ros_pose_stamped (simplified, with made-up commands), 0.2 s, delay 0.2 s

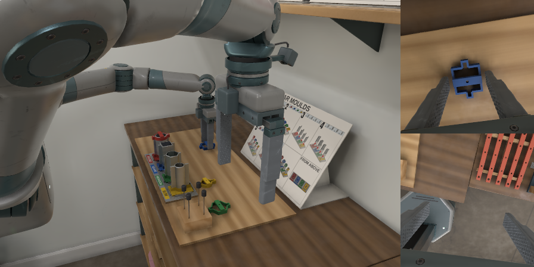R 455 -361 342, 0 0 -100, 0 -100 0, 128. L 736 369 32, 0 0 -100, -9 -100 0, 62. Base. Camera 187 -776 638, 38 83 -41, 91 -42 -2
right_pose: {position: {x: 0.4549, y: -0.3612, z: 0.3417}, orientation: {x: -1.000, y: 0.000, z: 0.001, w: 0.001}}
right_gripper: {position: 0.1280}
left_pose: {position: {x: 0.7355, y: 0.3694, z: 0.0315}, orientation: {x: 0.999, y: -0.047, z: -0.001, w: 0.000}}
left_gripper: {position: 0.0623}
base: {forward: 0.0000, left: 0.0000, turn_left: 0.000}

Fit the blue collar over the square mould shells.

right_pose: {position: {x: 0.4544, y: -0.3614, z: 0.3416}, orientation: {x: -1.000, y: 0.000, z: 0.000, w: 0.000}}
left_pose: {position: {x: 0.7352, y: 0.3691, z: 0.0255}, orientation: {x: 0.999, y: -0.047, z: -0.001, w: 0.000}}
base: {forward: 0.0001, left: -0.0002, turn_left: 0.000}
